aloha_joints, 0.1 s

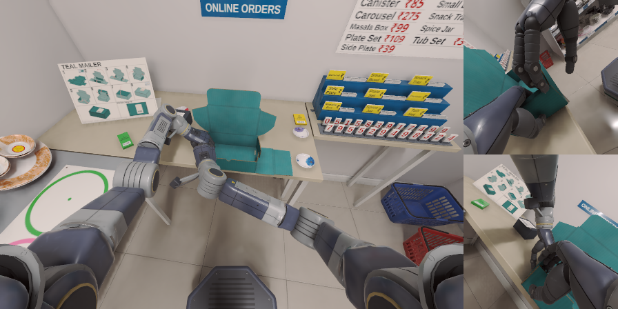R joints -3 36 -63 86 -20 -64 60, 528 123 932, 44 12 -89, 86 25 45, 51, tips 15 14 124, 21 80 125, 4 81 124, -12 81 122, -27 83 109. L joints 7 65 -13 18 53 -90 -103, 613 127 874, 1 -9 -100, 13 99 -9, 3, tips 16 -47 119, 21 -65 124, 4 -65 123, -12 -66 121, -27 -67 109. Torso joints 614. Base. Head 0 50. Camera 107 1 1471, 64 0 -77, 0 -100 0
[0.115, 1.134, -0.219, 0.315, 0.919, -1.579, -1.800, 0.03, 0.016, -0.047, 0.119, 0.021, -0.065, 0.124, 0.004, -0.065, 0.123, -0.012, -0.066, 0.121, -0.027, -0.067, 0.109, -0.049, 0.628, -1.107, 1.503, -0.353, -1.112, 1.048, 0.53, 0.015, 0.014, 0.124, 0.021, 0.080, 0.125, 0.004, 0.081, 0.124, -0.012, 0.081, 0.122, -0.027, 0.083, 0.109, 0.614, 0.000, 0.000, 0.000, -0.002, 0.874]

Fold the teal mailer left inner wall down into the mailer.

[0.103, 1.143, -0.221, 0.258, 0.914, -1.550, -1.820, 0.00, 0.019, -0.065, 0.109, 0.021, -0.052, 0.120, 0.005, -0.061, 0.122, -0.012, -0.063, 0.120, -0.027, -0.066, 0.109, -0.048, 0.614, -1.110, 1.470, -0.362, -1.081, 1.062, 0.54, 0.015, 0.014, 0.124, 0.021, 0.080, 0.125, 0.004, 0.080, 0.125, -0.013, 0.081, 0.122, -0.028, 0.084, 0.109, 0.613, 0.000, 0.000, 0.000, -0.001, 0.874]
